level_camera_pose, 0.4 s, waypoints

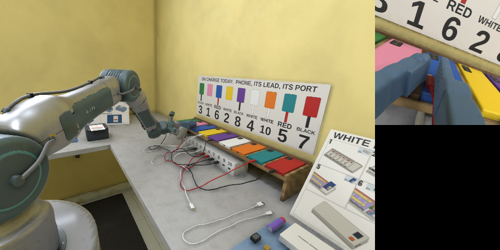R 49 295 1032, 87 -1 50, 49 -10 -86, 11. Base. Camera 426, 1 28 96, 100 -4 0
R512574508587499550549490414011 B500500500

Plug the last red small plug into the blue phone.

R512574507587500550549490414011
